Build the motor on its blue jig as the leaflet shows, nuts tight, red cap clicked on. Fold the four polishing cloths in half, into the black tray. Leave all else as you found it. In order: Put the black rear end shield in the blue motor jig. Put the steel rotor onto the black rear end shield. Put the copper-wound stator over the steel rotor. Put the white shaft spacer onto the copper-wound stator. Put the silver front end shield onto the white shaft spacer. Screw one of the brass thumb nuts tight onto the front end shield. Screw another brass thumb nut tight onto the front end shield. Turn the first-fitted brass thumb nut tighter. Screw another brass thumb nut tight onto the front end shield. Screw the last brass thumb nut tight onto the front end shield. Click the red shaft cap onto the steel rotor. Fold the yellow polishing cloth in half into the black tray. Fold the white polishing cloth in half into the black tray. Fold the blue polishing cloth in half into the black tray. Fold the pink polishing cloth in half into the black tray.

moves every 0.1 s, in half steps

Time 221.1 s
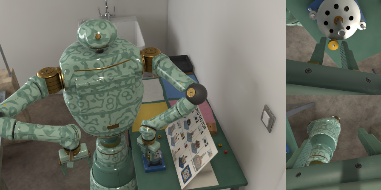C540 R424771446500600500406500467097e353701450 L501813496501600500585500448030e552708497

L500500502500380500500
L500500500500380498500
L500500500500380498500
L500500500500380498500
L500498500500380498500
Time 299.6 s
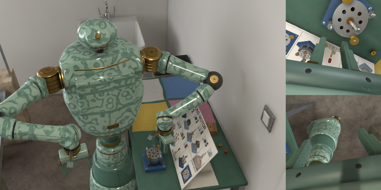C540 R424771446500600500406500467097e353700450 L521806504501600499456501590031e577719534

L500498522500464500500
L500498520502464500500
L498500520502464500500
L494500519500464500500
L490500519500464500500
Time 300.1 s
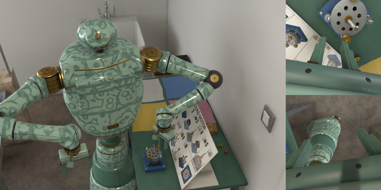C540 R424771446500600500406500467097e353700450 L520806509500600500428500569031e578720539

L487502516500464500500e497504493
L485502514500464500500e494506489
L484502511502464500500e495512493
L483502513502466500500
L485502514500466500500
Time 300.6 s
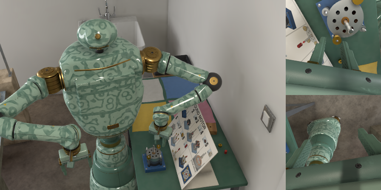C540 R424771446500600500406500467097e353700450 L516807513500600500409500542031e577723537

L488500510500472500500
L491500506500480500500
L495500503
L498500502500498500500
hold
hold
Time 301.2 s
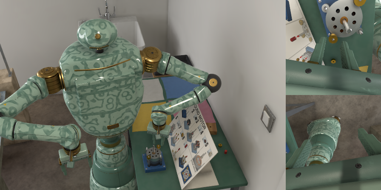C540 R424771446500600500406500467097e353700450 L514807514500600500405500530031e577725537

L500502502500494500500
L500504502500488500500
L502508500500482500500
L502510500500478500497
L500510500500478500500
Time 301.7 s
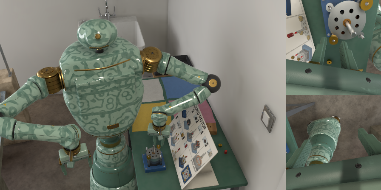C540 R424771446500600500406500467097e353700450 L515809514500600500401500516028e577726538

L500512502500480500500
L500516502500486500500
L500518500500492500500
L500516500
L500512500
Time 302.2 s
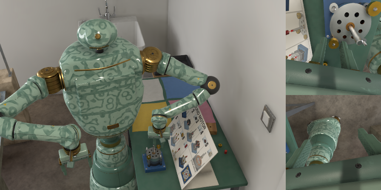C540 R424771446500600500406500467097e353700450 L515813514500600500400500507028e576729538

hold
L500502502
hold
hold
L500500500500500500472
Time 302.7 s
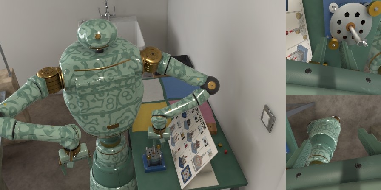C540 R424771446500600500406500467097e353700450 L515814514500600500400500507027e576729538

hold
hold
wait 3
L500500500500512500500
L500500500500526500500
L500500500500532500500
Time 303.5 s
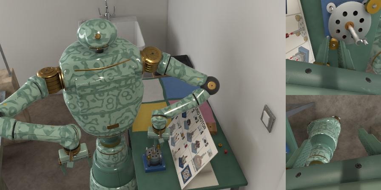C540 R424771446500600500406500467097e353700450 L515814514500600500401500516019e576729538

L500500500500532500500
L500500500500532502500
L500500500500532502500e499492492
L500500500500532500500
L500500500500532500500
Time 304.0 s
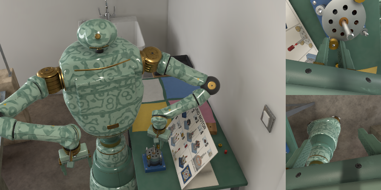C540 R424771446500600500406500467097e353700450 L515814514500600500410500544019e576727536

L500500500500532502500
L500500500498530502500
L500500500498530500500
L500500502500532500500
L500500502500532500500
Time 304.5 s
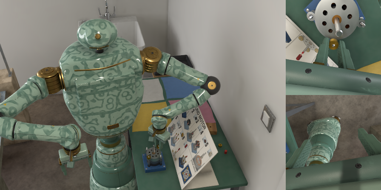C540 R424771446500600500406500467097e353700450 L515814514500600500427500568019e576727535

L500500502500532500500
L500500502500532500500
L500500502500530500500
L500500502500524500500
L500500502500516500500
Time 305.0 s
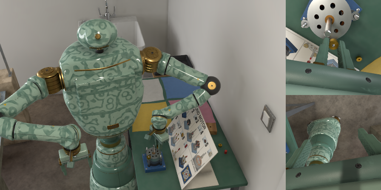C540 R424771446500600500406500467097e353700450 L515814514500600500448500585019e575726534

L500500502500512500500
L500500502500510500500
L500500502500510500500
L500500502500510500500
L500500502500512502500
